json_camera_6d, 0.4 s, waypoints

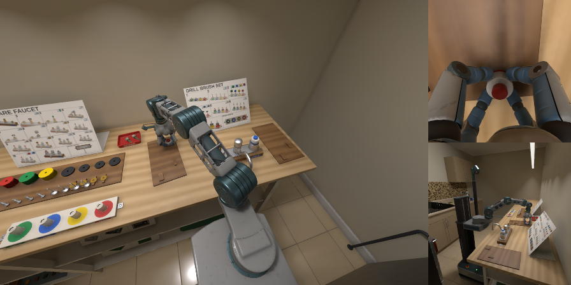R -279 -5 899, 0 68 73, 47 -65 60, 36, tips 0 -27 157, 27 0 157, 0 28 157, -27 0 158. Base. Head -16 47. Camera 683, 0 -68 -73
{"arm": {"position": [-0.279, -0.005, 0.899], "rotation": [-0.881, -0.347, 0.321, 0.473, -0.647, 0.598], "gripper": 0.036, "thumb": [0.000, -0.027, 0.157], "index": [0.027, 0.000, 0.157], "middle": [0.000, 0.028, 0.157], "ring": [-0.027, 0.000, 0.158]}, "base": [0.000, 0.000, 0.000], "head": [-0.279, 0.821]}

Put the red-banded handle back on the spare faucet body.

{"arm": {"position": [-0.279, -0.019, 0.884], "rotation": [-0.881, -0.347, 0.321, 0.473, -0.647, 0.598], "gripper": 0.019, "thumb": [0.000, -0.003, 0.144], "index": [-0.010, 0.000, 0.134], "middle": [0.000, -0.009, 0.135], "ring": [0.010, 0.000, 0.134]}, "base": [0.000, 0.000, 0.000], "head": [-0.277, 0.820]}
